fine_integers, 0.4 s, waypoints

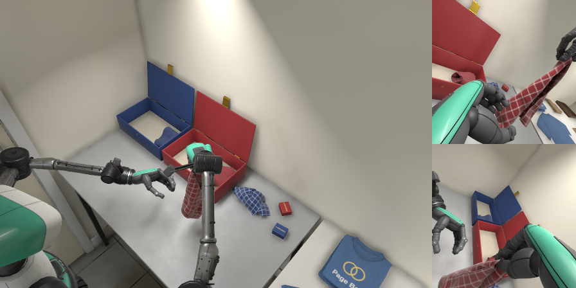R 595 -74 362, 11 17 -98, 52 83 20, 0, tips 14 41 125, 22 49 125, 4 48 126, -13 47 122, -27 49 109. L 536 21 204, -2 -96 -26, -100 2 -1, 36, tips 15 -21 124, 21 -72 126, 4 -72 126, -12 -73 122, -28 -75 109. Base. Camera 135 -602 1205, 50 47 -73, 67 -74 -1
59549,-7375,36177,8559,29500,2983,0,1394,4070,12500,2225,4901,12520,411,4798,12643,-1267,4709,12158,-2710,4918,10929,53564,2058,20393,13809,-14214,10685,3579,1491,-2132,12441,2089,-7209,12557,389,-7213,12562,-1205,-7320,12203,-2753,-7531,10937,0,0,0

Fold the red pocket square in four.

59549,-7375,36177,8648,29461,2984,0,1771,6360,11579,1974,3690,12086,477,4060,12255,-1267,4786,12157,-2747,4947,10928,52838,1667,20393,14299,-13784,11056,3618,1487,-2204,12394,2093,-7201,12510,385,-7255,12518,-1208,-7364,12207,-2753,-7514,10937,0,5,0
